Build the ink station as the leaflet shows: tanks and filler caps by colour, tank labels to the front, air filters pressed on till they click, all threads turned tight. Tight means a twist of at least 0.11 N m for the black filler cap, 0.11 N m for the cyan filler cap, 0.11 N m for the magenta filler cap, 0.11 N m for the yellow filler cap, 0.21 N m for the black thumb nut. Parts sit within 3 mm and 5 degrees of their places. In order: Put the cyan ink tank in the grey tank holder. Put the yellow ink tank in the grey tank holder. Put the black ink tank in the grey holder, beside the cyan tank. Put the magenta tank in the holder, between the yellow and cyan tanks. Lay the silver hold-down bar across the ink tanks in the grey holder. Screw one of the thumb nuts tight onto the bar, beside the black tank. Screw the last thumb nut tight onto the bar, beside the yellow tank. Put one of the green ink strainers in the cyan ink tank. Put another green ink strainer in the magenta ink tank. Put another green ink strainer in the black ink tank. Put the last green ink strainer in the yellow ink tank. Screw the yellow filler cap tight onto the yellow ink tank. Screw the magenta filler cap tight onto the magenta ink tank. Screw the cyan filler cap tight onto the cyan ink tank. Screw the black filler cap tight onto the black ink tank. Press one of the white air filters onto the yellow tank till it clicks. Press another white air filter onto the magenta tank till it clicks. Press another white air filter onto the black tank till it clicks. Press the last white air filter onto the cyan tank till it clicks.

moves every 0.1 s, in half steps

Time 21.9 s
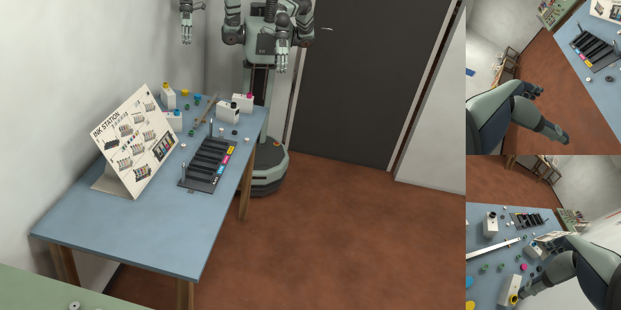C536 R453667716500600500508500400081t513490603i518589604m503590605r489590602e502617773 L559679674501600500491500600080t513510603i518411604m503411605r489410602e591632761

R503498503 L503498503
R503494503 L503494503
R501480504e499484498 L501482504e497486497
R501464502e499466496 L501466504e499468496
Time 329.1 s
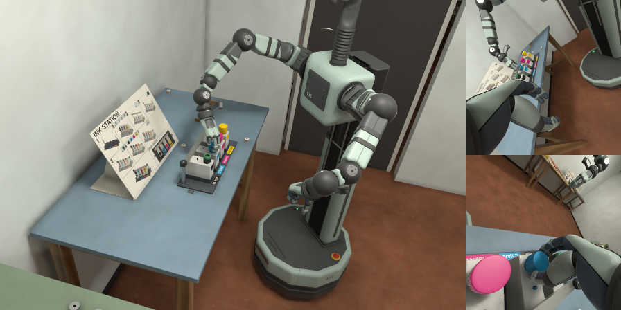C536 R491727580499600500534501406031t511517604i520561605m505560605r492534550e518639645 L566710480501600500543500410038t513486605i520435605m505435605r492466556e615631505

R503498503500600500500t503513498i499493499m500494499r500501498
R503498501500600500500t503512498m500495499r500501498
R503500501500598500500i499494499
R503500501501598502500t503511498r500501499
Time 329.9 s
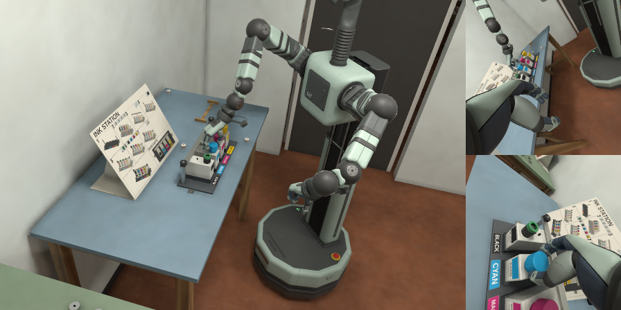C536 R491726580500600500408499461032t511517604i520561606m506561605r491536547e530625634 L566710480501600500543500410038t513486605i520435605m505435605r492466556e615632505

R500500500501598502500
R501500502501582502500t506512498
R503500503500560500500t508512498
R503500503500534500500t509511499
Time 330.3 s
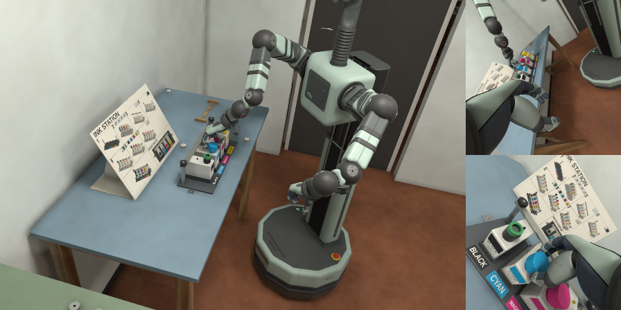C536 R491726580499600499401499513031t508517604i521560605m506561605r491536547e536630621 L566711480501600500543500410038t513486605i520435605m505435605r492466556e615631505

Rt509510499i498495499
hold
Rt509509498m499495498
Rt506507499i499497499m499497499
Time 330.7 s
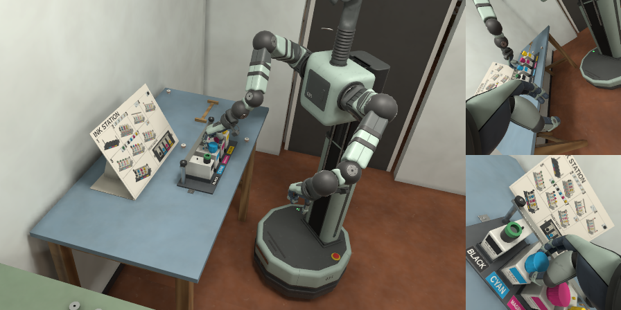C536 R491726580499600500401499515032t510516604i520561605m506561605r491536547e537631620 L566710480501600500543500410038t513486605i520435605m505435605r492466556e615631505

R501500502t502502500i500499500m500499500
Rt499500500i501500500m500501500
R501502502t499499500
Ri500501500m500501500
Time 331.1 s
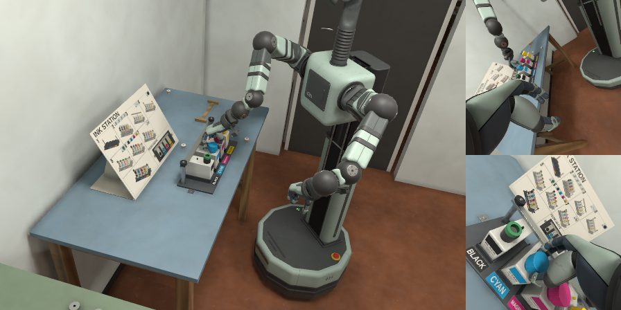C536 R491727580499600500401499515034t509515604i521562605m505562605r491536547e537632620 L566710480501600500543500410038t513486605i520435605m505435605r492466556e615631505

Rt500499500m500502500
Rt500497500i499503500m500504500
Rt501493500i500506500m500507500r500499502
Rt503494500i500507500m500506500r500498505
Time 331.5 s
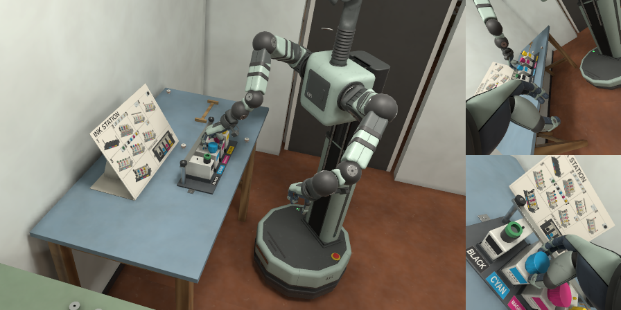C536 R491727580499600500401499515043t509511604i521566606m505567605r492535548e537632620 L566710480501600500543500410038t513486605i520435605m505435605r492466556e615631505

Rt503496500i500505500r500498506
R501494504t503499500r500499505
R501486504i499501500r500500504
R501474504t501498500i499502500m500502500
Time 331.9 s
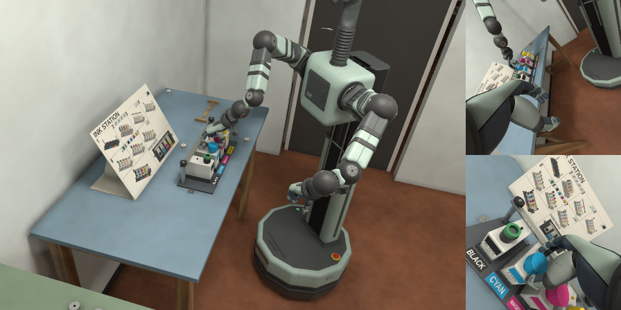C536 R491726580499600500401499516048t512509604i520569606m506569605r492534554e537631620 L566710480501600500543500410038t513486605i520435605m505435605r492466556e615631505

R501458502i500503500m500503500e502480512
R501442502i500502500r500500501
R501426504
R503416503
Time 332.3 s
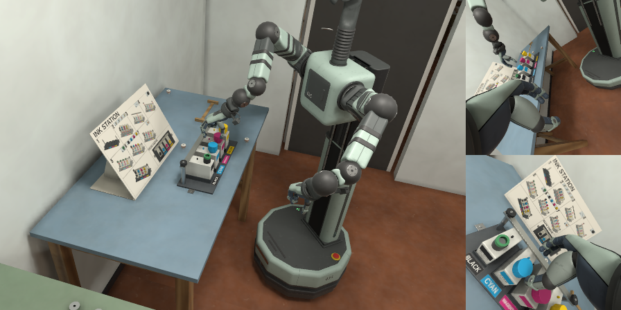C536 R491711580499600500401499515052t512507604i520572606m506572605r492534555e539624624 L566710480501600500543500410038t513486605i520435605m505435605r492466556e615631505

R501412504
R501414504
R501414504
R501418504
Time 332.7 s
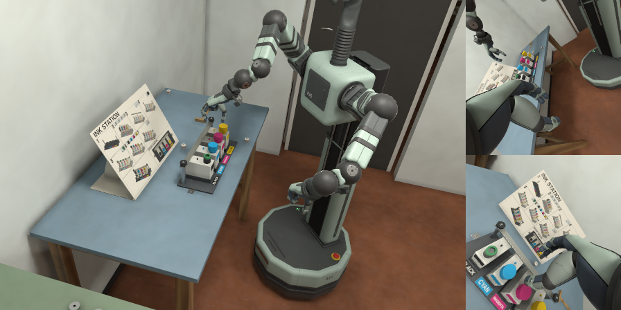C536 R491692580499600499401499515053t512507604i520572606m506572605r492534555e545614629 L566710480501600500543500410038t513486605i520435605m505435605r492466556e615631505

R501430502
R501444502
R501462504
R501478504
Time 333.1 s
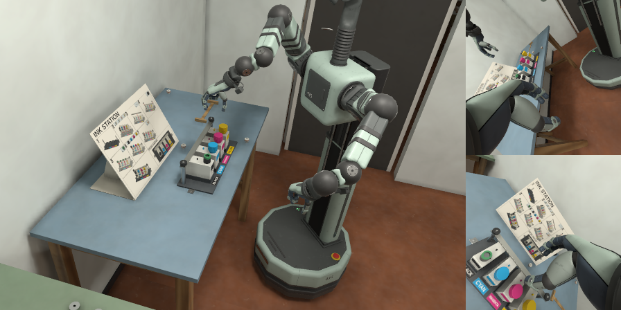C536 R491681580499600499401499515053t512507604i520572606m506572605r492534555e549609631 L566710480501600500543500410038t513486605i520435605m505435605r492466556e615631505

hold
hold
hold
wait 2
B503501497
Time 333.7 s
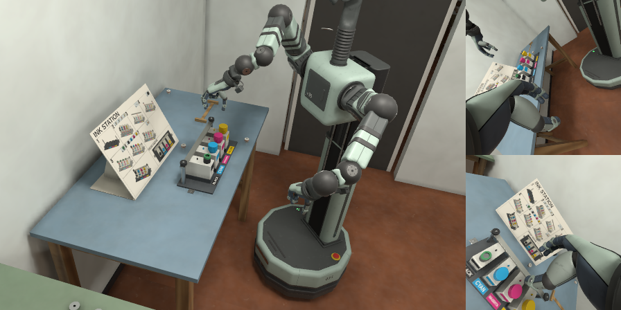C536 R491681580499600499401499515053t512507604i520572606m506572605r492534555e549609631 L566710480501600500543500410038t513486605i520435605m505435605r492466556e615631505

B511503492
B520505485
B528507478
B536508472
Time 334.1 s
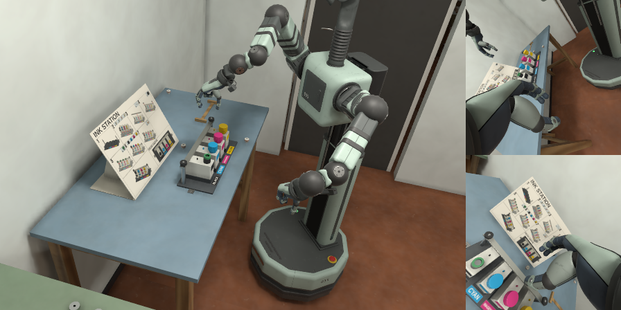C536 R484681581499600499402499520053t512507604i520572606m506572605r492534555e543610629 L554710478500600500539500408038t513486605i520435605m505435605r492466556e603632500

B542510468
B546511465
B549511462
R504496505 B551511460
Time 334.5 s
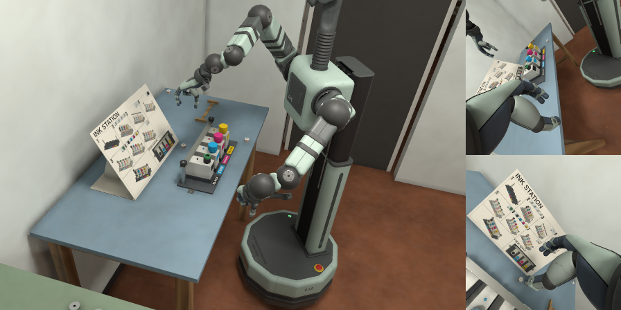C536 R463681583499600500405499530053t512507604i520572606m506572605r492534555e528609625 L521711473501600500529500404038t513486605i520435605m505435605r492466556e574632491

B551511460
B550511462
B546511465
B541510469
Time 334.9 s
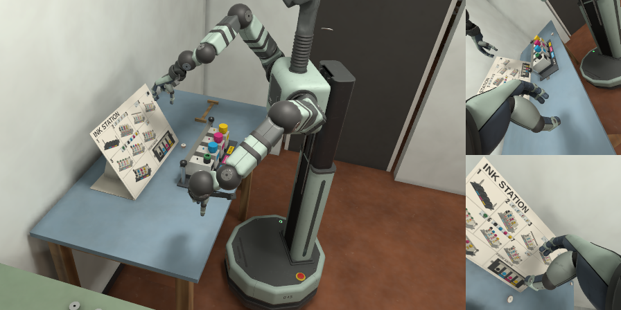C536 R440681589499600500409500541053t512507604i520572606m506572605r492534555e510609623 L485711473501600500517500401038t513486605i520435605m505435605r492466556e540631484

B535508473
B527506479
B518505485
B509503492
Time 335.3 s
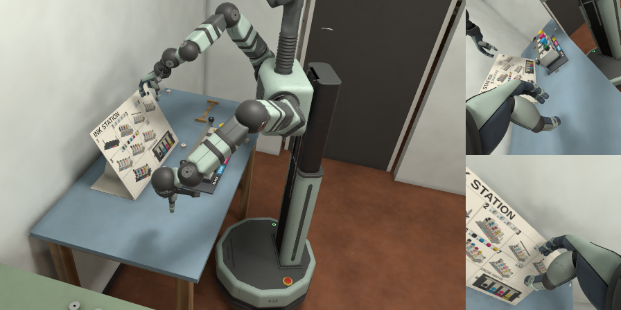C536 R428681594499600500412500547053t512507604i520572606m506572605r492534555e500609623 L465711475501600500510500401038t513486605i520435605m505435605r492466556e521631482

hold
hold
hold
hold
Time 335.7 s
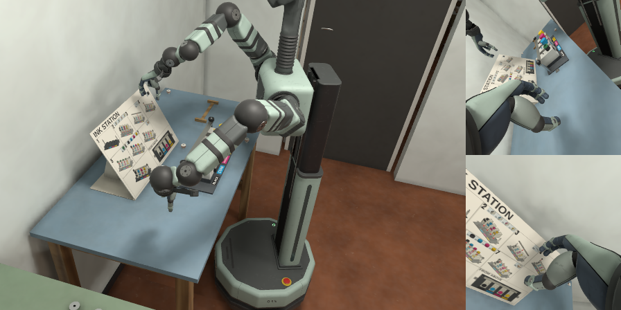C536 R429680594499600500412499547053t512507604i520572606m506572605r492534555e500609623 L466710475500600500510500401038t513486605i520435605m505435605r492466556e520631482

hold
hold
hold
hold
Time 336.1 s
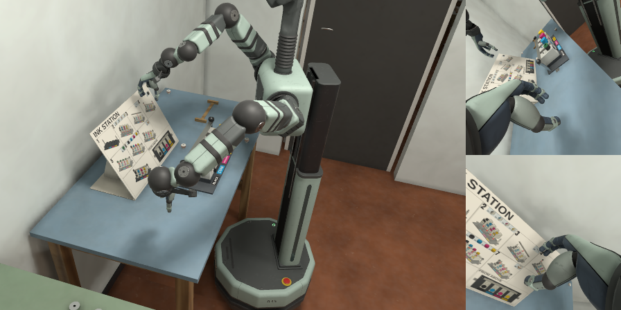C536 R428681594499600500412499548053t512507604i520572606m506572605r492534555e500609623 L465711475501600500510500401038t513486605i520435605m505435605r492466556e520631482

hold
hold
R500492506500498500500
R502484510500494500500
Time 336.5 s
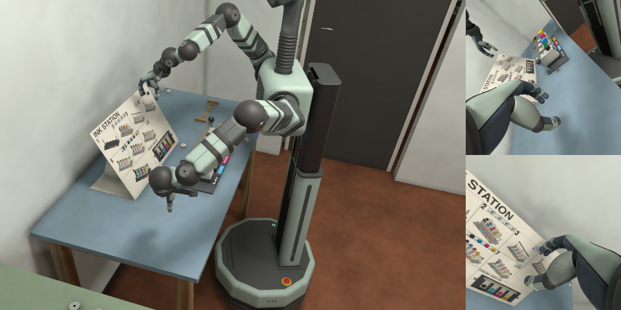C536 R428681594499600500412499547053t512507604i520572606m506572605r492534555e500609623 L465710475501600500510500401038t513486605i520435605m505435605r492466556e520631482

R501472527500484500500
R503464548502472499500
R500470575504458499500
R499482592504446499500
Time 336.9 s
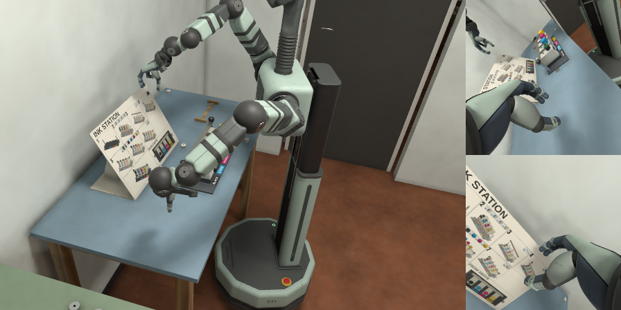C536 R428674604499600502404499528053t512507604i520572606m506572605r492534555e503603637 L465710475501600500510500401038t513486605i520435605m505435605r492466556e520631482

R497492603504438499500
R498500605504434501500
R499504603504434501500
R500508604506434500500
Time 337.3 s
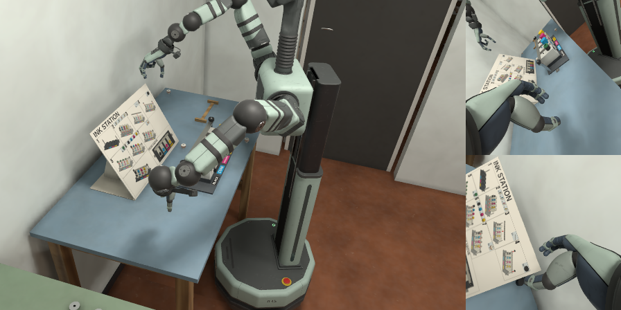C536 R427674624498600504401499486053t512507604i520572606m506572605r492534555e508603666 L465710475501600500510500401038t513486605i520435605m505435605r492466556e520632482

R500524604505434502500
R500544604505434502500
R497564603505436502500
R498580594503442503500
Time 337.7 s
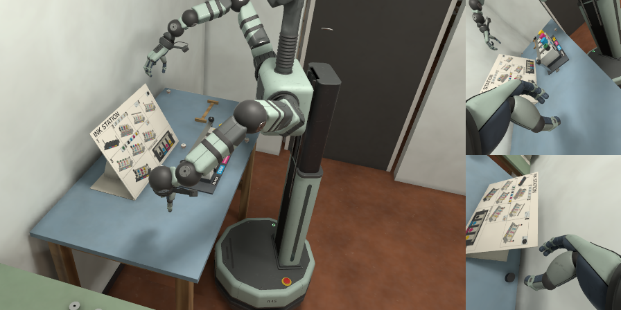C536 R426681647494600507420500440053t512507604i520572606m506572605r492534555e510614687 L465710475501600500510500401038t513486605i520435605m505435605r492466556e520632482

R500588575503454503500
R500588553503466503500e473554531
R502580529501480502500e473548520
R503566514501490502500
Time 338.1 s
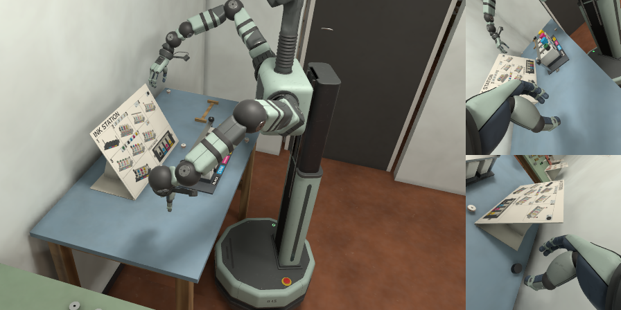C536 R426703662490599506444500417053t512507604i520572606m506572605r492534555e506625694 L465710475501600500510500401038t513486605i520435605m505435605r492466556e520632482

R503544503
R503526501
R503512501
hold
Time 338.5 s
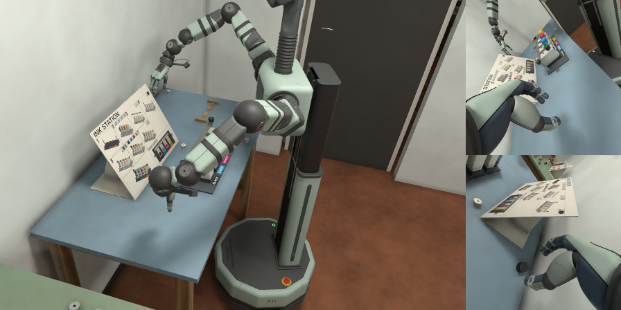C536 R426711662490599507445500416053t512507604i520572606m506572605r492534555e503628695 L465710475501600500510500401038t513486605i520435605m505435605r492466556e520632482

R502498499
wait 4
R502498499
hold
hold
hold
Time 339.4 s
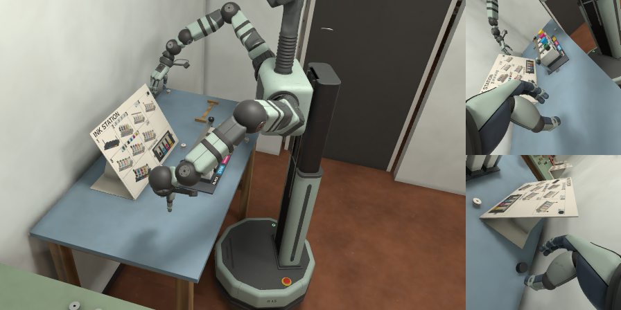C536 R426710662490599507445500416053t512507604i520572606m506572605r492534555e503628694 L465710475501600500510500401038t513486605i520435605m505435605r492466556e520632482

R494506502
R483516506
R465532510
R452544515
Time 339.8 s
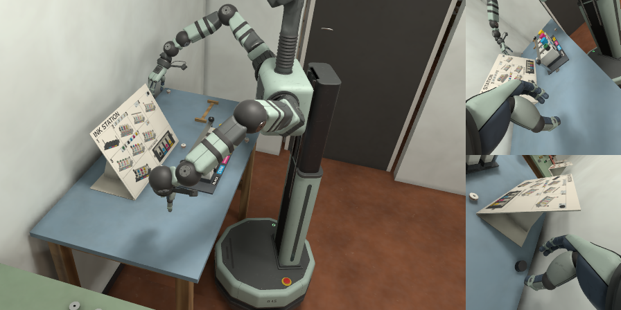C536 R421714663489599507445500416053t512507604i520572606m506572605r492534555e499631693 L465710475501600500510500401038t513486605i520435605m505435605r492466556e520632482

R444552516
R443554514
R450552503
R461546491
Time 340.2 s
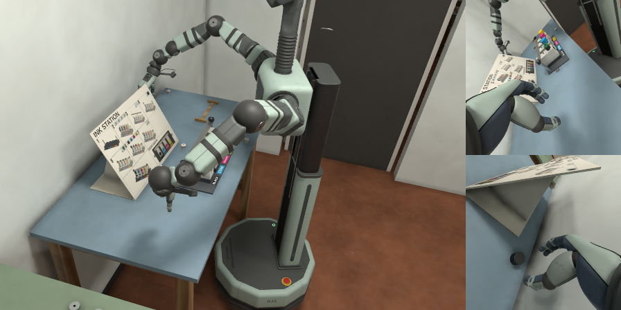C536 R409726666490599507445501416053t512507604i520572606m506572605r492534555e487643687 L465710475501600500510500401038t513486605i520435605m505435605r492466556e520632482

R474540475
R486536467
R494524472
R498514482
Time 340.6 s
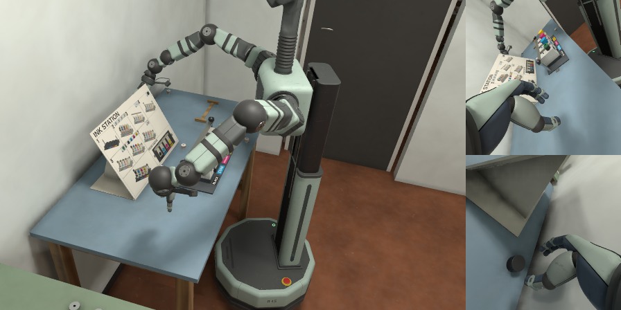C536 R404734661490599508445501416053t512507604i520572606m506572605r492534555e482649682 L465710475501600500510500401038t513486605i520435605m505435605r492466556e520631482

R499506492
hold
hold
R504510501
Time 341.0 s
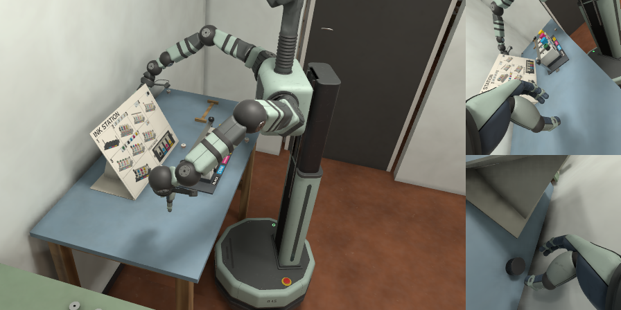C536 R404735659489599508445501416053t512507604i520572606m506572605r492534555e481650681 L465710475501600500510500401038t513486605i520435605m505435605r492466556e520632482

R504526501
R503548501
R503562501t500502500i500499500m500498500
R503558501t500506500i500496500m500495500
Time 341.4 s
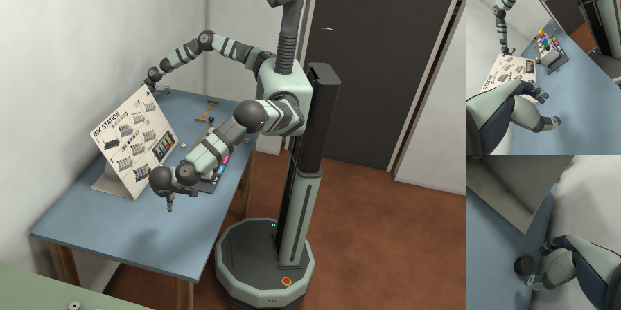C536 R404745659489599508445501416052t512507604i520572606m506572605r492534555e479657680 L465710475501600500510500401038t513486605i520435605m505435605r492466556e520632482

R503544501t500509500i500492500m500491500
R504528501t500510500i500490500m500489500
R503514501t500503500i500499500m500498500
R502504499t501512498i499495499m500495499r500500498
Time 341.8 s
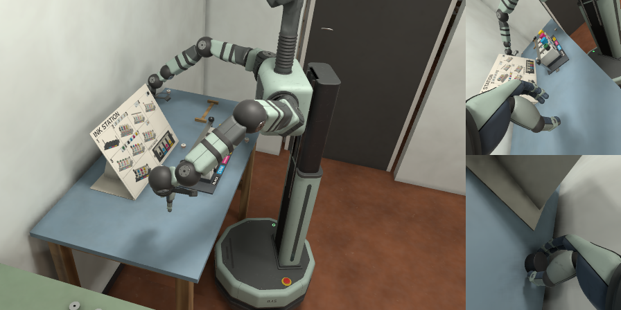C536 R404752659489599508445501416035t512515605i520563606m506563605r492534555e478663679 L465710475501600500510500401038t513486605i520435605m505435605r492466556e520632482

Rt502521495i499491498m499491497
Rt502519495r500500497
Ri499489498m500490497
Rt501518495r500500498
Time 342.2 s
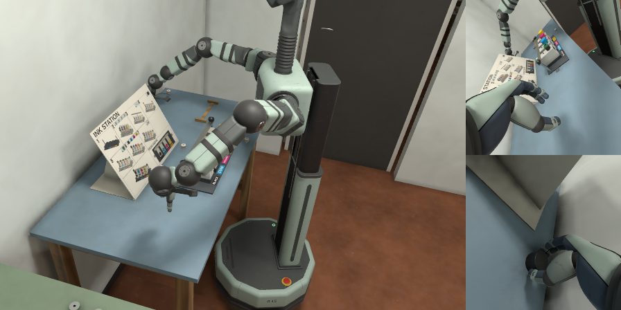C536 R404752659489599508445501416031t513519604i520563605m505562605r492534553e478663679 L465710475501600500510500401038t513486605i520435605m505435605r492466556e520632482

Ri499489498m500490497r500500498
Rt501519495i499489498r500500498
Rt501520495r500500498
Rm500490497r500500498
R503488501r500501498
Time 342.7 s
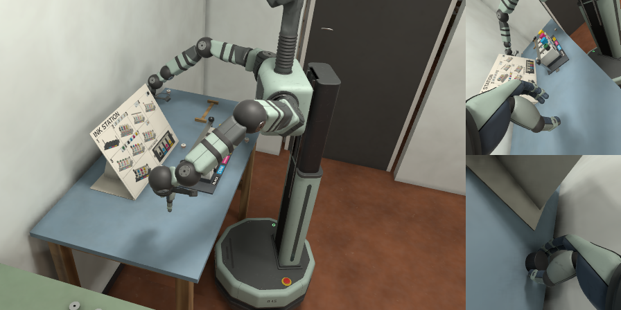C536 R404752659489599508445501416031t513519604i520563605m505562605r492534550e478663679 L465710475501600500510500401038t513486605i520435605m505435605r492466556e520632482

R503474501
R503452501t501518495i499490498r500501498
R503434503
R505428509m500491497r500501499
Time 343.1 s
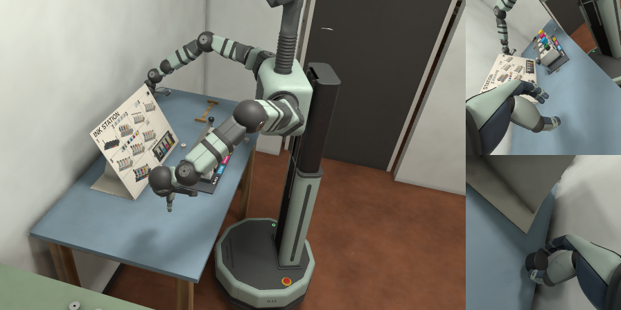C536 R404743659489599508445500416031t512519604i520563605m505562605r492535548e480655680 L465710475501600500510500401038t513486605i520435605m505435605r492466556e520632482

R509430518
R513440529e524468525
R519448536e525474529
R531452527e528464524
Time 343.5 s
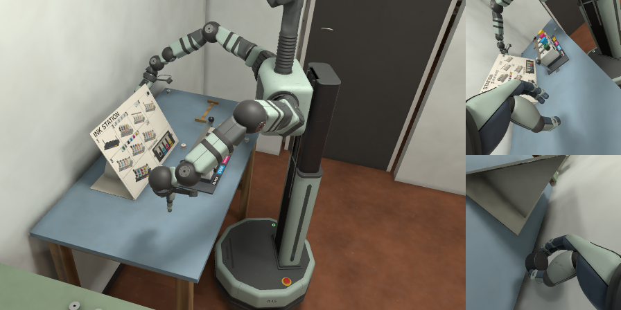C536 R406730665489599507445500416031t512519604i520563605m506562605r492536547e485647686 L465710475501600500510500401038t513486605i520435605m505435605r492466556e520632482

R541450513
R552446498500502500500
R560444489
R560446484
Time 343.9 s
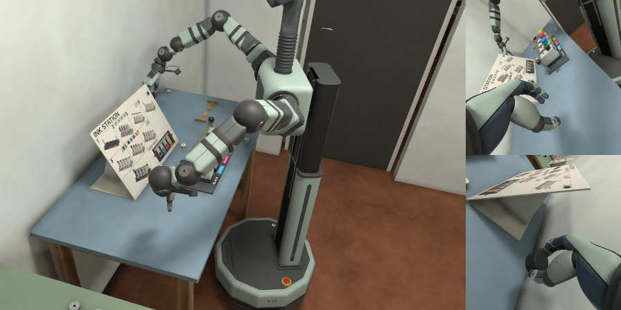C536 R417718665489599507445500417031t512519604i520563605m506562605r492536547e495635692 L465710475501600500510500401038t513486605i520435605m505435605r492466556e520632482

R555452486
R539466490
R526478495
R512490498
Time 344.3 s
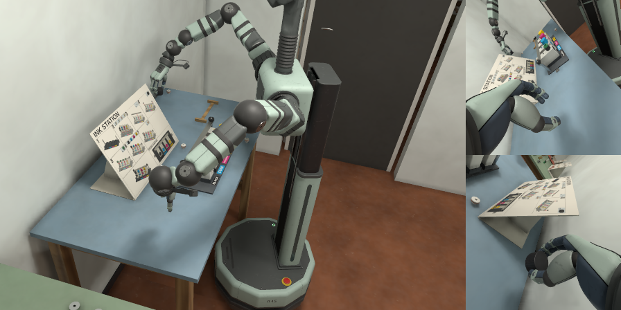C536 R426711662489599507445500417031t512519604i520563605m506562605r492536547e503628695 L465710475501600500510500401038t513486605i520435605m505435605r492466556e520632482

hold
hold
R506488498500498500500
R509476495500494500500
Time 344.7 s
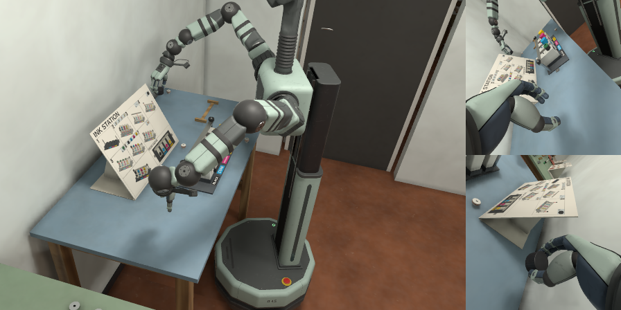C536 R426710662490599507445500417031t512519604i520563605m506562605r492536547e504628695 L465710475501600500510500401038t513486605i520435605m505435605r492466556e520632482

R518462480500482500500
R529452464500468500500
R541458444500452500500
R553472430500440500500
